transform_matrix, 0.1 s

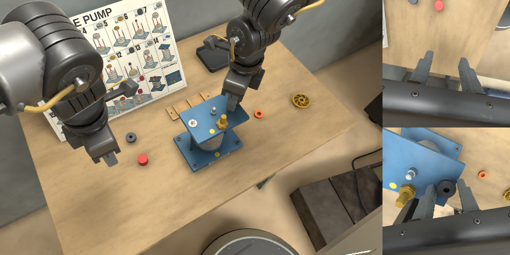R 479 -58 185, 0 0 -100, 58 -81 0, 37. L 480 261 226, 0 0 -100, -100 0 0, 44. Camera 200 243 739, 41 -27 -87, -50 -87 3
right matrix: 0.813 0.583 0.001 0.479 0.583 -0.813 0.001 -0.058 0.001 0.000 -1.000 0.185; gripper: 0.037
left matrix: 0.004 -1.000 0.002 0.480 -1.000 -0.004 -0.003 0.261 0.003 -0.002 -1.000 0.226; gripper: 0.044

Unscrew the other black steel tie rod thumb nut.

right matrix: 0.808 0.590 0.001 0.479 0.590 -0.808 0.001 -0.058 0.001 0.000 -1.000 0.186; gripper: 0.018
left matrix: 0.005 -1.000 0.002 0.480 -1.000 -0.005 -0.003 0.261 0.003 -0.002 -1.000 0.226
